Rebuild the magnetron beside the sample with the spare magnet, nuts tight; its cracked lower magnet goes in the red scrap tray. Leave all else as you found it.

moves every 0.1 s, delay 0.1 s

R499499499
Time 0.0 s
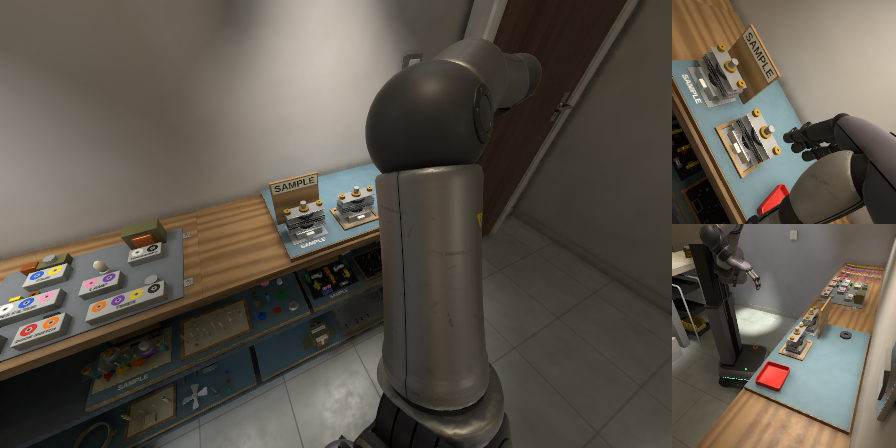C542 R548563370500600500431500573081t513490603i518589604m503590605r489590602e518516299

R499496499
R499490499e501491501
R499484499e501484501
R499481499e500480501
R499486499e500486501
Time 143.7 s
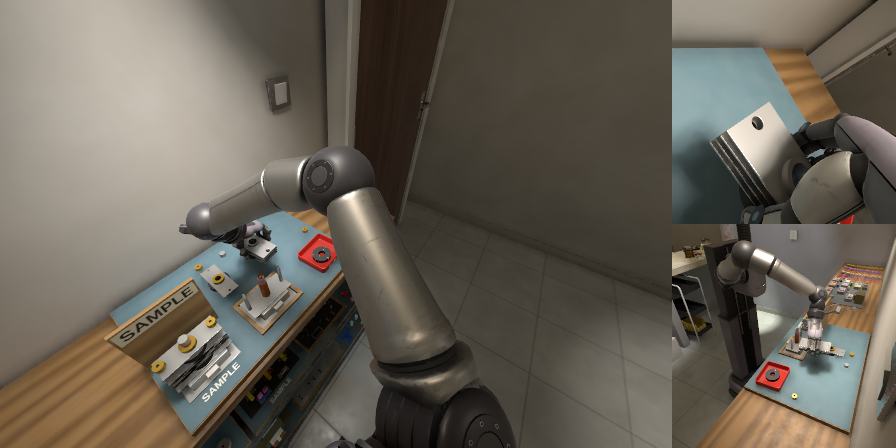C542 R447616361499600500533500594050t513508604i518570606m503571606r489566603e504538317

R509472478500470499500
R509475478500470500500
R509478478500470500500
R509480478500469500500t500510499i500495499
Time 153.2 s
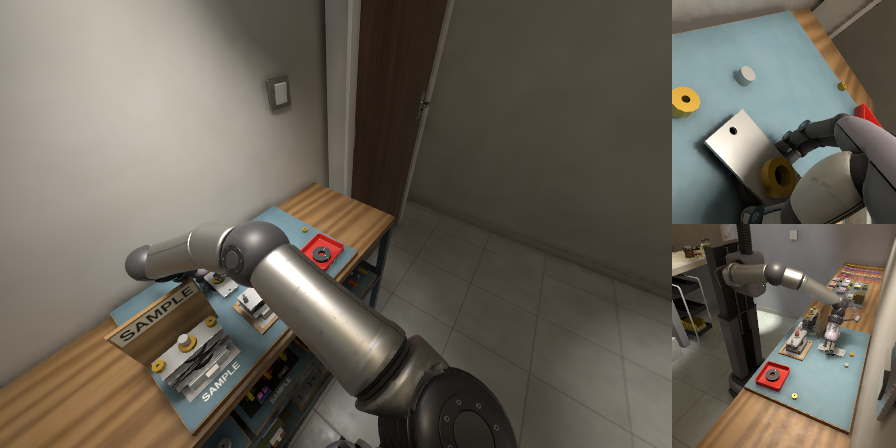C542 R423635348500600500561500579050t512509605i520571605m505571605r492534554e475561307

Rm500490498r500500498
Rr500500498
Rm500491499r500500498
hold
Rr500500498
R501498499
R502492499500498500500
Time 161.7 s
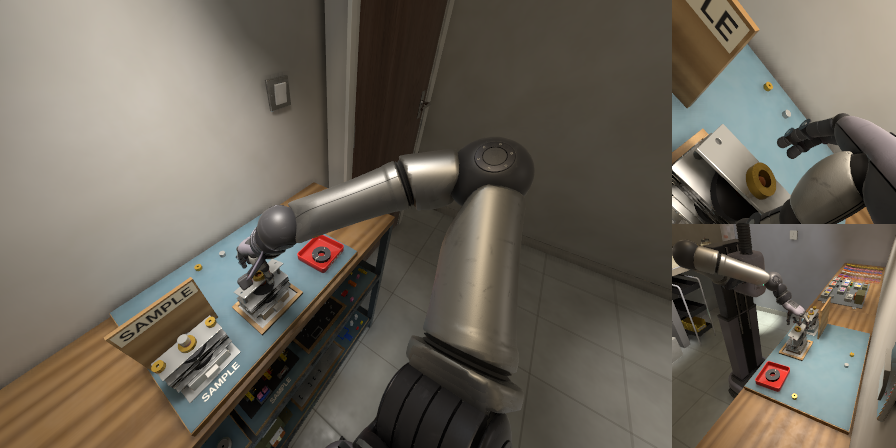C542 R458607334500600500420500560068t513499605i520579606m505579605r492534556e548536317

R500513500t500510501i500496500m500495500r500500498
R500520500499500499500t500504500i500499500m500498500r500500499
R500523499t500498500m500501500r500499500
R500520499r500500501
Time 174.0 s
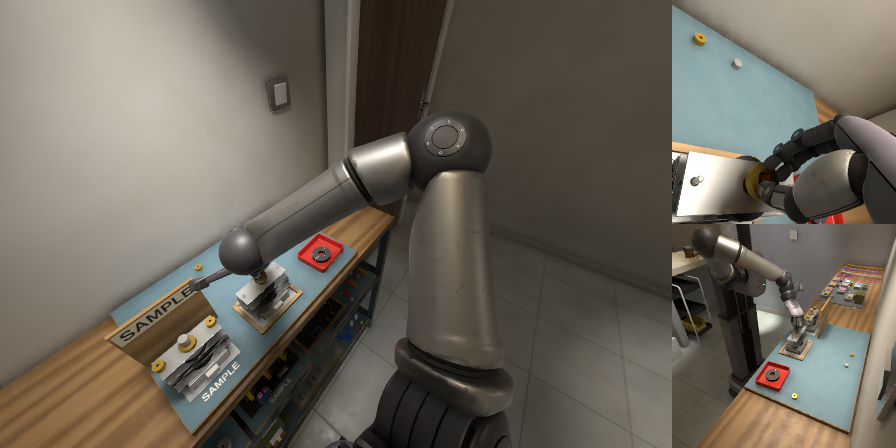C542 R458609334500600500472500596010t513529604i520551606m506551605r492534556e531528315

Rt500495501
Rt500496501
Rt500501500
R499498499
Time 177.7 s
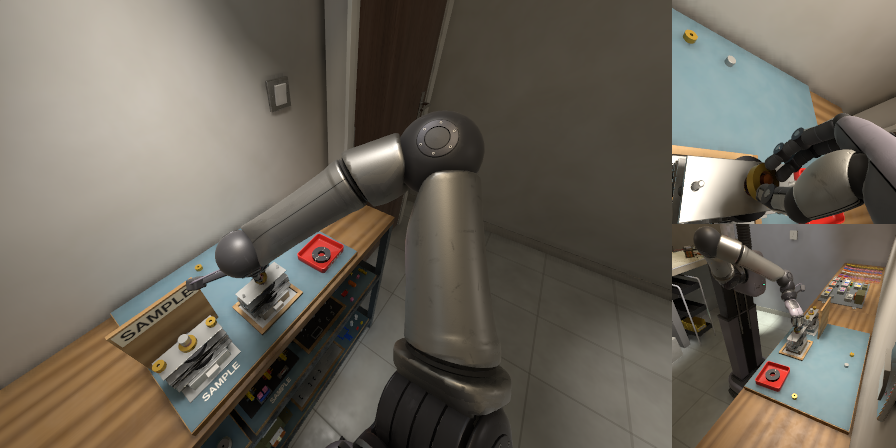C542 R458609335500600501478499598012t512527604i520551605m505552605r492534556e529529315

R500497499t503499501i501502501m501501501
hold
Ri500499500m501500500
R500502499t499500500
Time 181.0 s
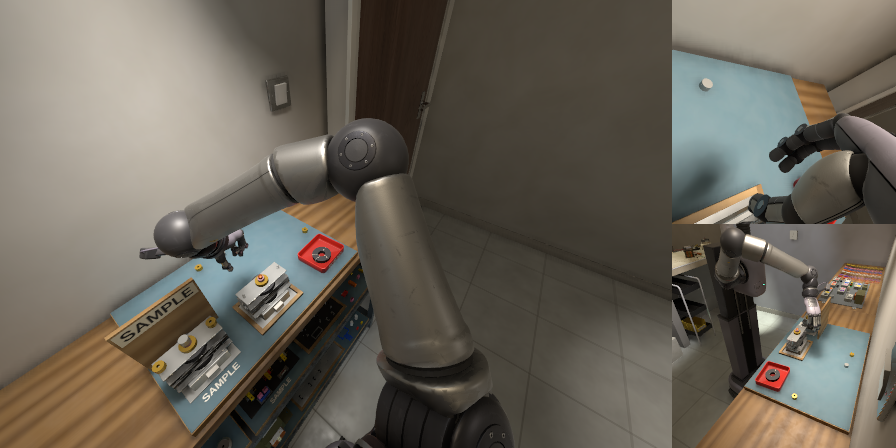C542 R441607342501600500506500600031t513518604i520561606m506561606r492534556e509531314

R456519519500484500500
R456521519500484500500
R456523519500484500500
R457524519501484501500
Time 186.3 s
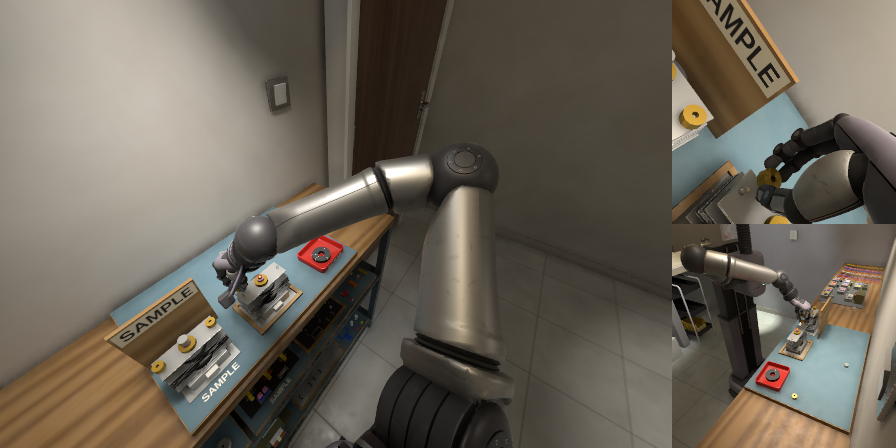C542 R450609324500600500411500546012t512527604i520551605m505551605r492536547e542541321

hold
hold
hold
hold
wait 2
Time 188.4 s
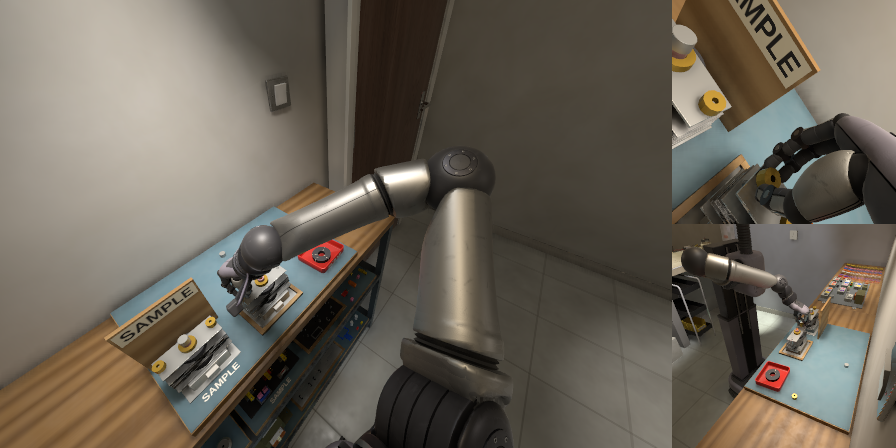C542 R451612324500600500411500545012t513527604i520550604m505551605r492536547e541541322

R499502500500503501500
R499502499500518500500
R500502499500537500500e477490498
R500502499500553499500
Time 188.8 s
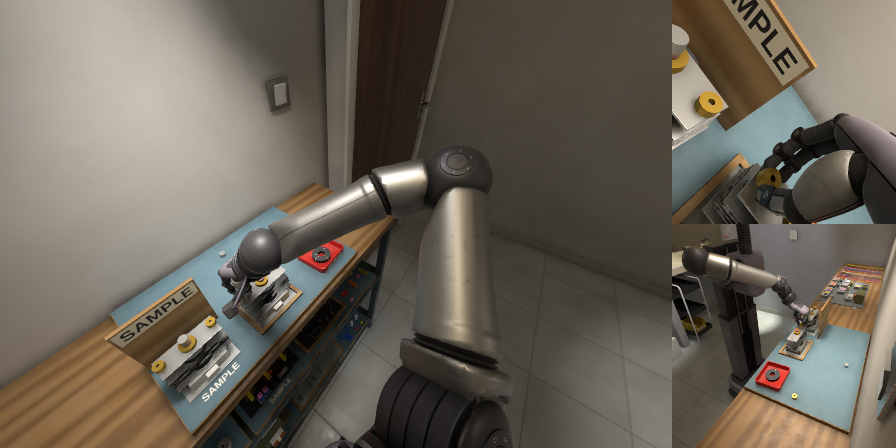C542 R450613324500600500421500561012t513526604i520550604m505550604r492536547e538540322

R500502499500563500500
R500501499501567500500
R500501499501569500500
R500501499501569500500
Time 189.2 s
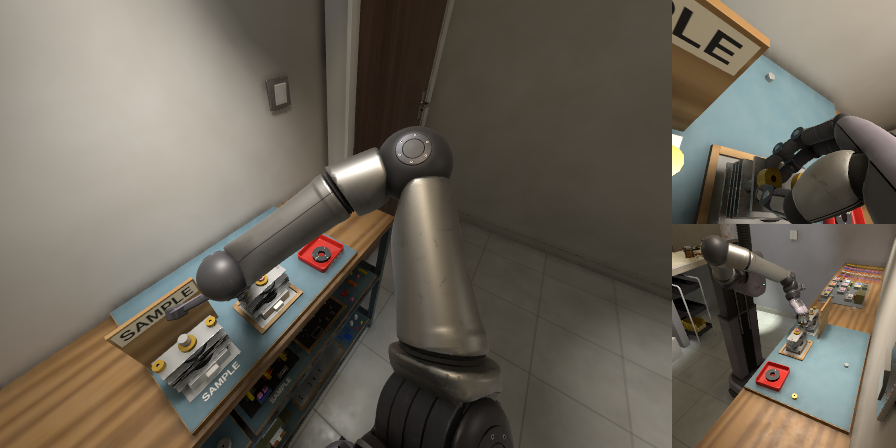C542 R451612325500600499485500599012t512526604i520550604m505550604r492536547e520533318

R500501498500569499500
R501501498500569499500
R500501498500569499500
R500501498500569499500
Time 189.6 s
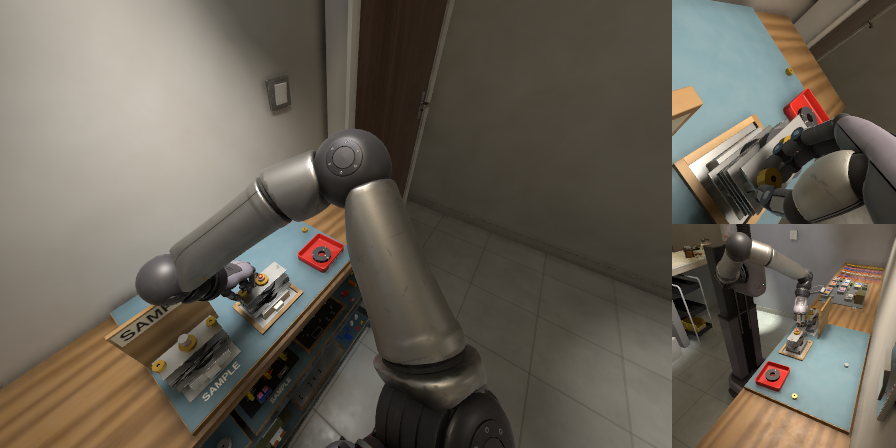C542 R451612325499600500554500584012t512526604i520550604m505550604r492536547e506533315

R500501498500569500500
R500501498500569500500
R500501498500569500500
R500501498499569500500t503513496i498494499m501496499
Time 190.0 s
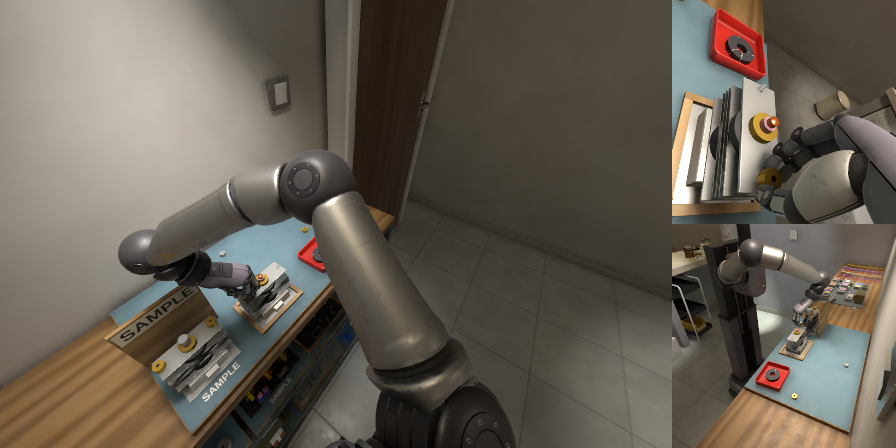C542 R451613324499600501599500517012t512526604i520550604m505550604r492536547e496539314

R500501498499569500500
R500501498499569500500
R499501498499569500500
R499501498499569500500e535514523
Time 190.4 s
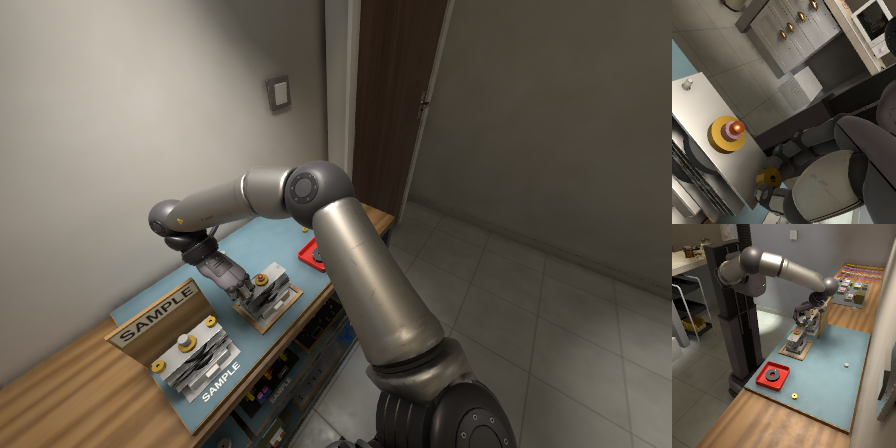C542 R451613324500600501580501440012t513526604i520550605m506550605r492536547e496544317

R499501498499569500500e549522528
R500501499499570500500e561527529
R500501499499570500500e564522522
R500500499500570500500
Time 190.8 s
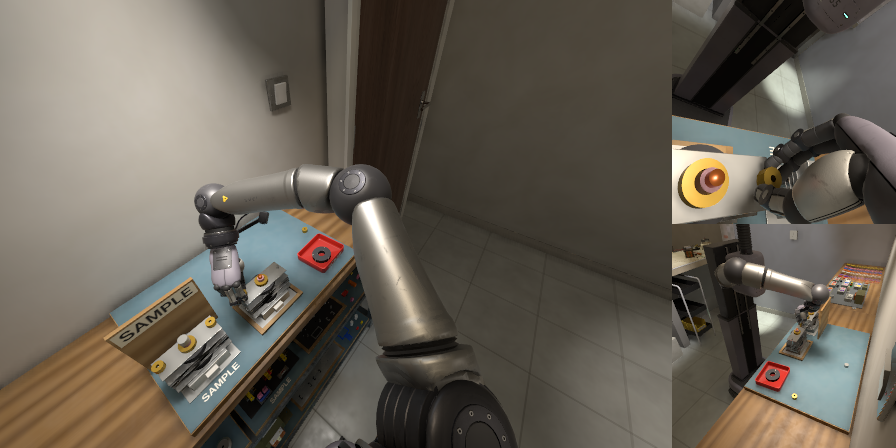C542 R451613324500600501499501400012t513526604i520550605m506550605r492536547e516552327

R499500499500569501500
R499501499500569501500
R499501499499569501500
R499501499499565501500
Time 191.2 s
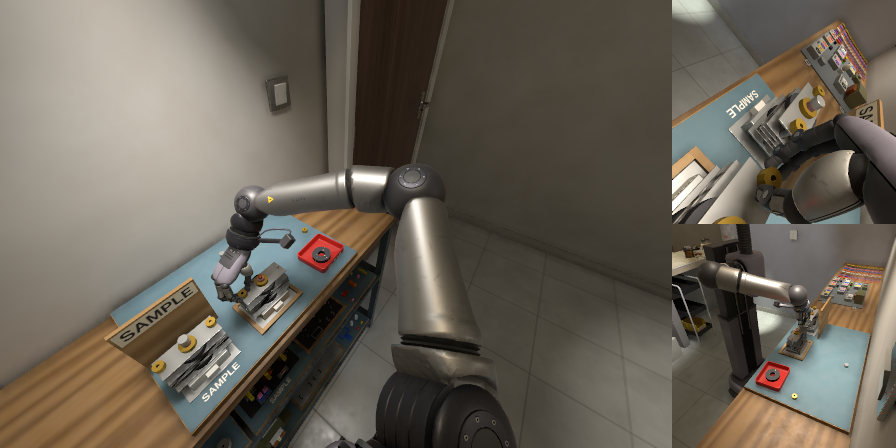C542 R450613324501600501426501433012t513526604i520550605m506551605r492536547e535549327

R499501498499557501500
R500500499500538501500
R500500499500520501500
R499501499
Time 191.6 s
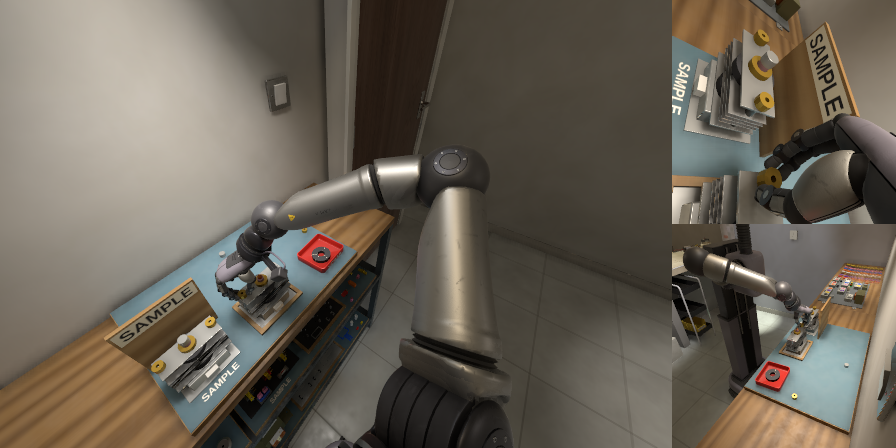C542 R450613324500600500403500477012t513526604i520550605m506551605r492536547e540541322

hold
hold
R499500499t502510497i499495498m500497499
R499500499500497500500t501503499i500498499m500499499
R500500498500481500500t500499500i500501500m500501500e501518509
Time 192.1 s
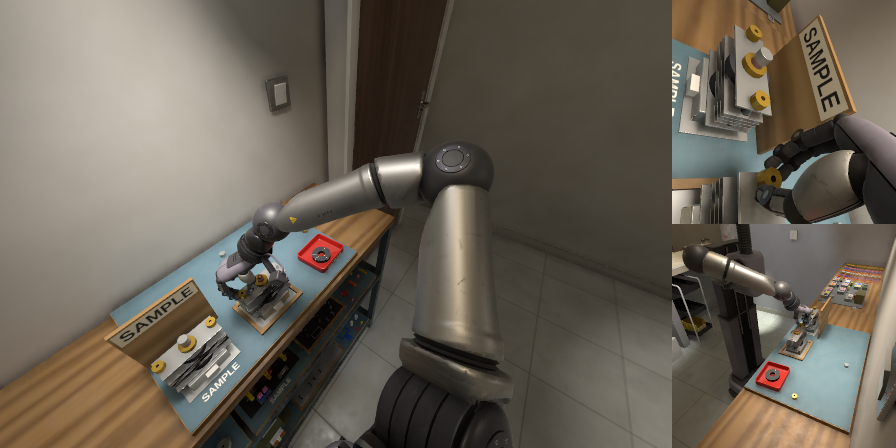C542 R450613324500600500402500480012t513526604i520550605m506551605r492536547e540539321

R501501499500463500500t500498500i500502500m500502500
R501501499500447500500t500497500i500504500m500504500
R500500500500438500500t500496500i500504500m500504500
R499499499499434501500t500497500i500504500m500503500
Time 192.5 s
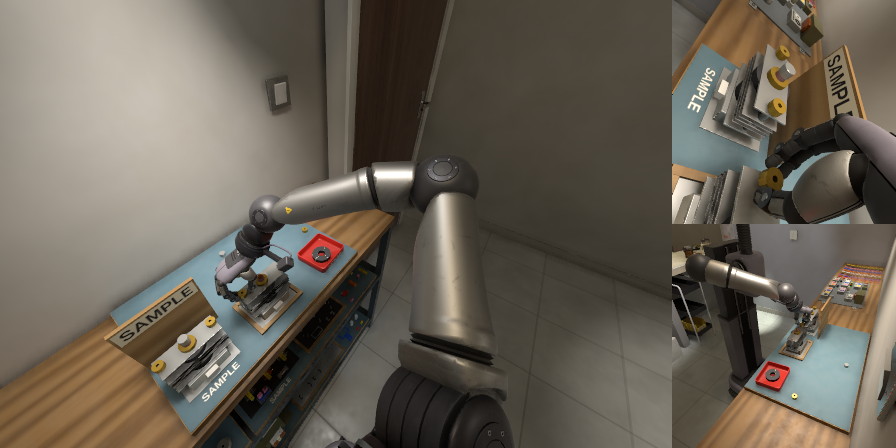C542 R451613324501600500415501448017t513524604i520553605m506554605r492536547e538547325

R498499499499432501500t500499500i500502500
R499499498499432501500i500503500m500502500r500499503
R499499498500431500500t500500501r500498505
R500499498500432500500r500498507
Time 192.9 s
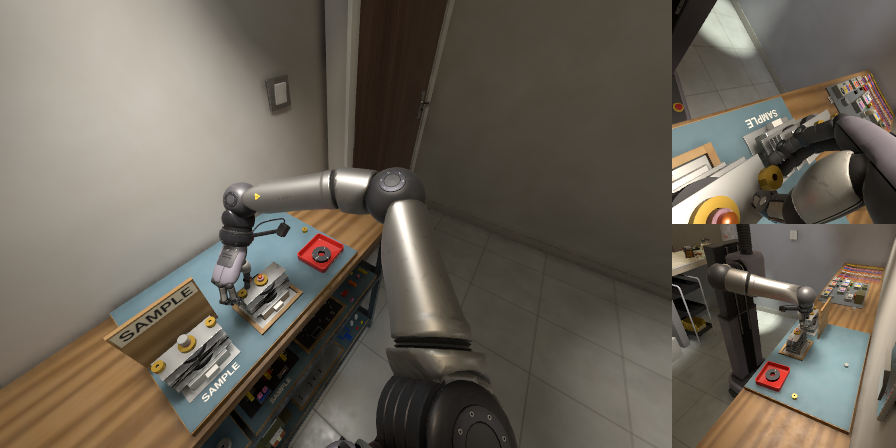C542 R451613324500600500478500402023t512521604i520556605m506557605r492536547e522553328

R500499498500432500500t500499500
R500499498500432500500m499501500r500500504
R500499498501432500500
R499499498501432500500e470481481
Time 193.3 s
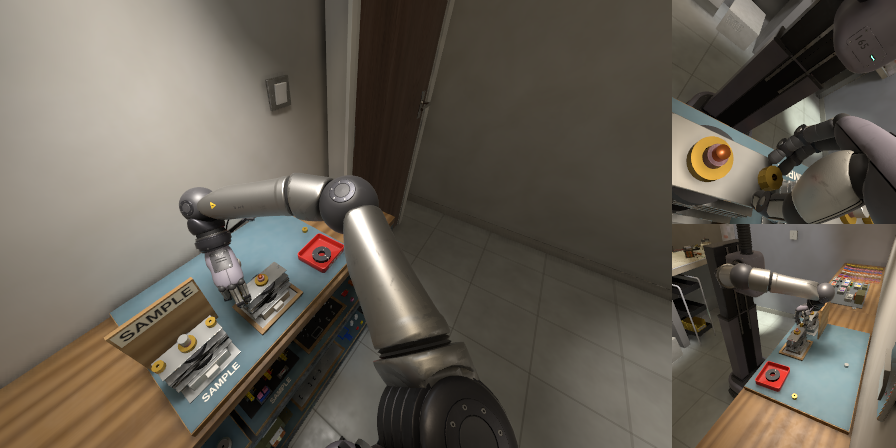C542 R451613324499600500565500424025t512521604i520558605m505558605r492534555e502555324

R499499498501432500500e476467476
R500498498500432499500e483461474
R501499498500433499500e494464478
R501499499500433499500
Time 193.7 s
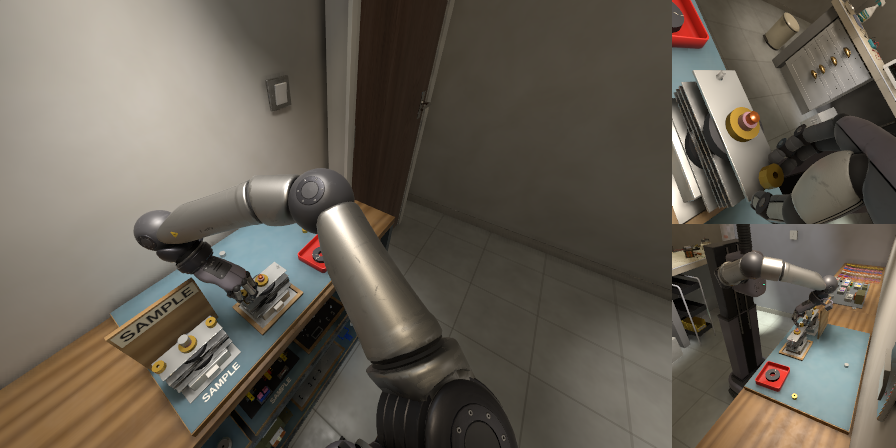C542 R450613324500600500600500496026t512520604i520558605m505558605r492534555e496543316

R501499499500432500500
R501499499500432500500
R501499498500432500500
R500499498500433500500
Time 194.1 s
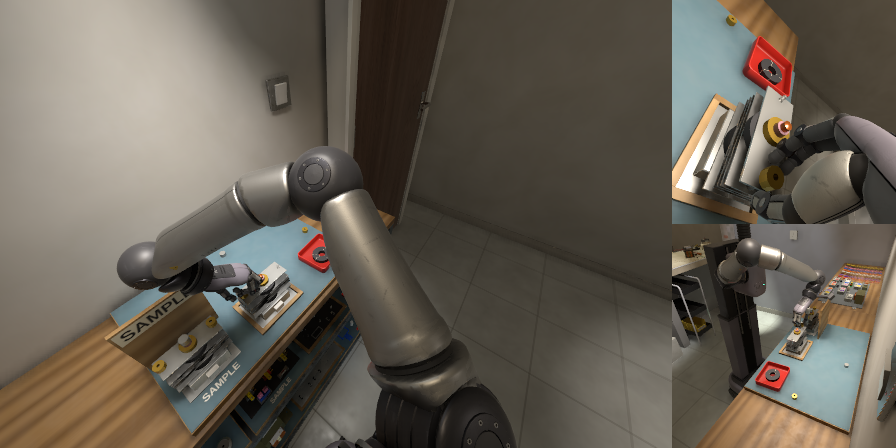C542 R451613324500600500572500570026t512520604i520558605m505558605r492534555e502536315

R500499498500432500500
R500499499500432500500
R501500499500432500500
R501499499500433500500
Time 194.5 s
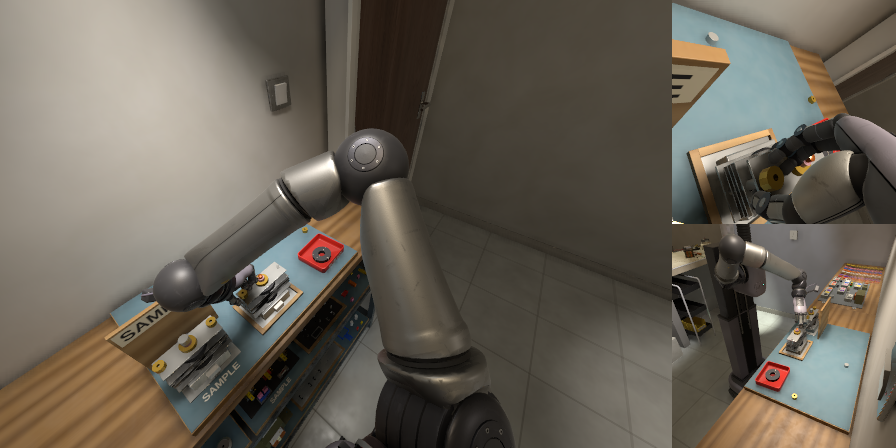C542 R451613324500600500508500600026t512520604i520558605m505558605r492534555e514534318

R501499499500433500500t500503500i500496500m500497500
R500499499500437500500t500504500m500496500
R500500499501443501500i500495500m500496500
R499499499501460501500t500504500i500495500m500496500
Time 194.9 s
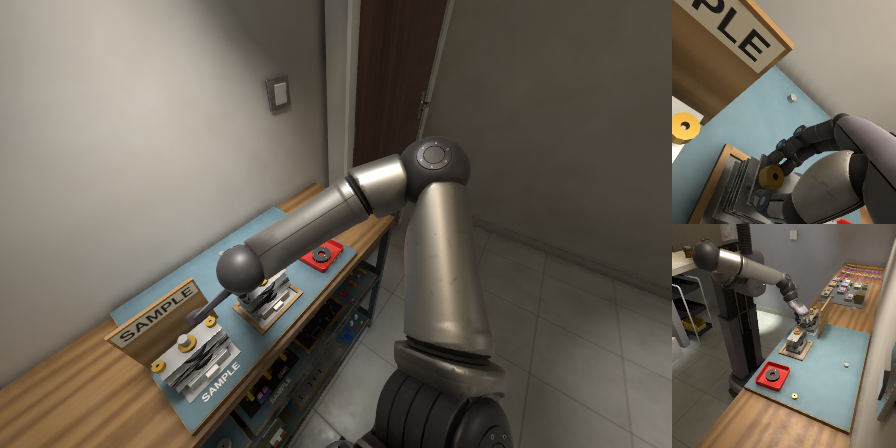C542 R451613324501600499434501575022t512522604i520556605m505556605r492534555e535539322

Ri500499500m500496500
R499499499500508500500t500503500i500501500m500501500
R499500498500532500500t500501499i500498499m500499499e478490499
R499499498500552500500t501505499i499495499m500497499r500500498
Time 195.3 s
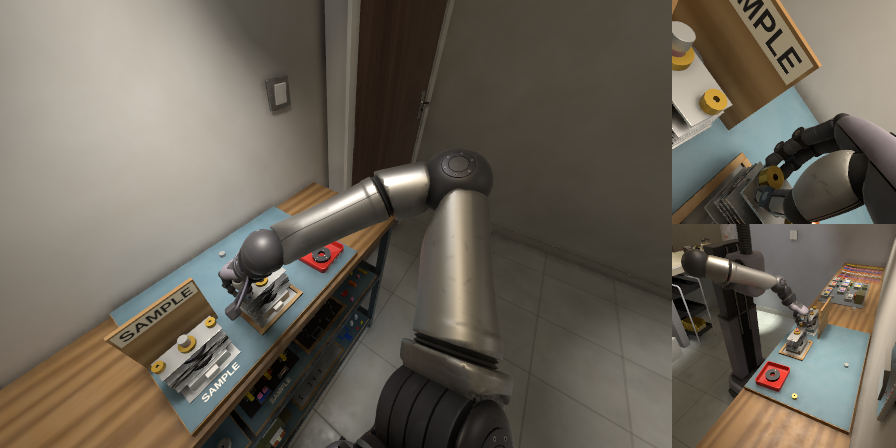C542 R451613324500600500414500551016t513526604i520554606m505553605r492534555e541542322

R498499499500563500500t501508497i499493498m500495498
R499499499501567500500t501509497m500495498r500500497
R499499499501569500500t501510497i499494498m500495498
R499499499501569500500r500500498
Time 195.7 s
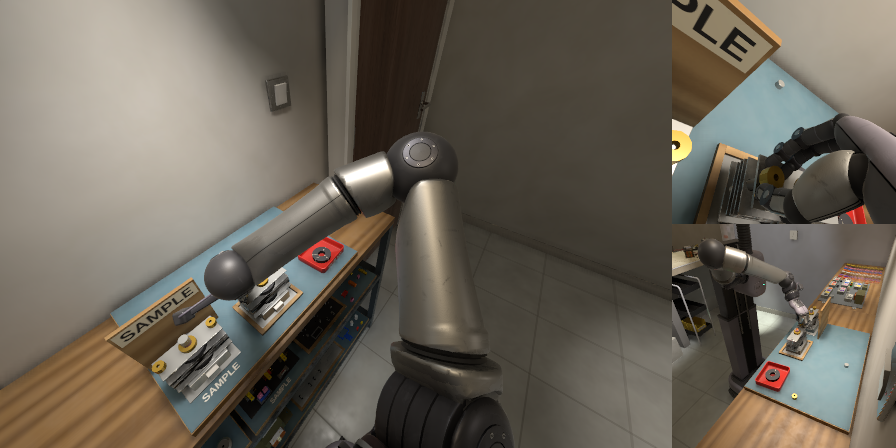C542 R451613324500600499465501594013t513527603i520552605m505553605r492534553e525536320

R499499499501569500500t501511497i499494498m500495498r500500498
R500499499501568500500r500500498
R500499499500568500500m500494498r500500498
R500499499500568500500
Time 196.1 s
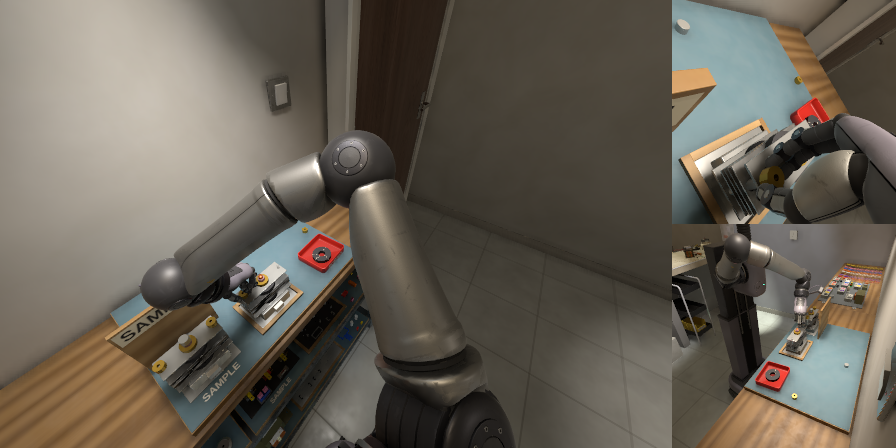C542 R451613324500600500555500584012t512528604i520551605m505552604r492534551e503536315

R500499499500568500500r500500498
R500499499500568499500
R500499499500568499500
R500499499500568500500t502511496r500501499
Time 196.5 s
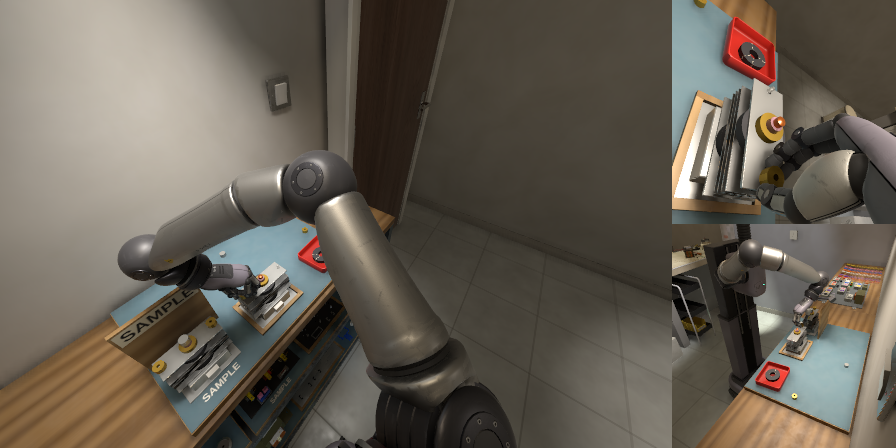C542 R451613324500600500596500527012t512528604i520551605m505552605r492534549e496540315

R500499499500568500500
R500498498500568500500
R500498498500568500500
R500499498500568500500r500501499e537514522
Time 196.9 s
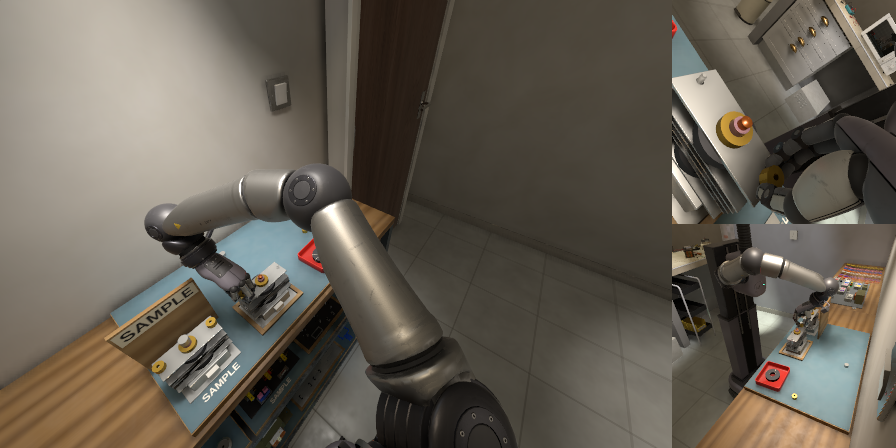C542 R451613324500600500585500448012t513528603i520552605m505552605r492535548e496546318

R500499498500568500500e550521527
R501499498500569500500e558524527
R501498498500569500500e563519520
R500498498500569500500
